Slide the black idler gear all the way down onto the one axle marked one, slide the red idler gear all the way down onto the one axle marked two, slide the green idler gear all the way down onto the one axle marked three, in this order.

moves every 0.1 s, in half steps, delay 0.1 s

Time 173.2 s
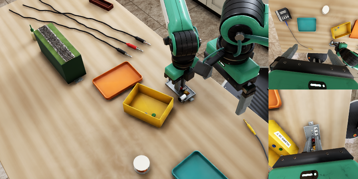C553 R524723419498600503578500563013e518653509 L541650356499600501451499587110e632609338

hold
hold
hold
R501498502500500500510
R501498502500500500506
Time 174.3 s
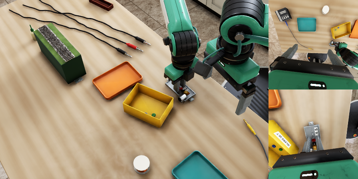C553 R524723419498600503578500563019e518653509 L541650356499600501451499587110e632609338

R503486501
R501470502
R497446497500498500500
R488434489500494500500
R465448463497484499500
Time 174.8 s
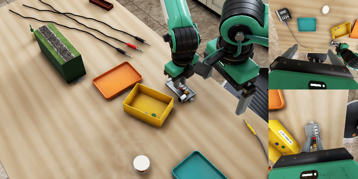C553 R523717419497600503578500563019e518650509 L541650356499600501451499587110e632609338

R442472439497476499500
R429490425497470499500
R428494423497470499500
R433494430496472499500
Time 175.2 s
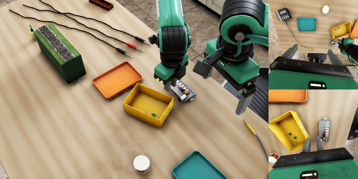C553 R513710407499600502567499574019e521647498 L541650356499600500451499587110e632609338

R442494439496474499500
R457496459496480501500
R473498475498488501500
R486498490
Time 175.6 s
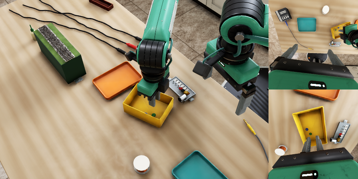C553 R501710394500600501552499585019e528646483 L541650356499600501451499587110e632609338

hold
hold
hold
hold
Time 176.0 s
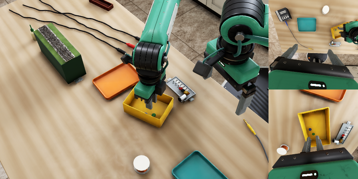C553 R499710393500600500550499586019e530646480 L541650356499600501451499587110e632609338

R501498504
R502498506
hold
hold
hold
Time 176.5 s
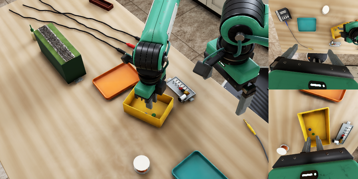C553 R499710393500600500550500586019e530646481 L541650356499600501451499587110e632609338

R503506501500494500500
R502518499500488500500
R502538499
R503554501
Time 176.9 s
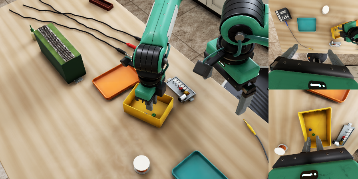C553 R499713393500600500546500589019e530647480 L541650356499600501451499587110e632609338

R503556503
R501542504
R501526504498500501500
R501512504
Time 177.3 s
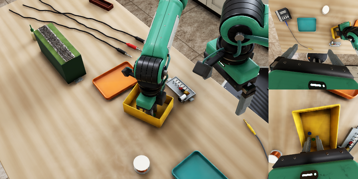C553 R499723393500600501546499589019e532653478 L541650356499600501451499587110e632609338

R501504504
hold
hold
hold
R501498504
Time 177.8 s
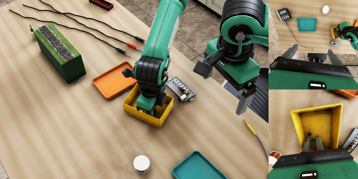C553 R499724392500600500546500589019e533653478 L541650356499600501451499587110e632609338

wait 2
R501496504500500500494
hold
R503498503500500500495
R503498503
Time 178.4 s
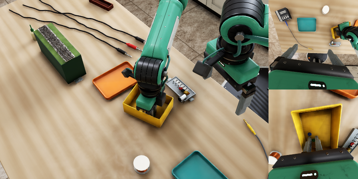C553 R499724393500600500546500589013e533653478 L541650356499600501451499587110e632609338

R501498504500500500496
R501498504498500501504
hold
hold
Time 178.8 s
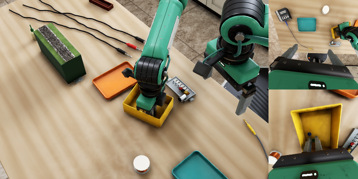C553 R499724393500600500546500589013e532653478 L541650356499600501451499587110e632609338

hold
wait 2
R501486502
R501472504
R501448504
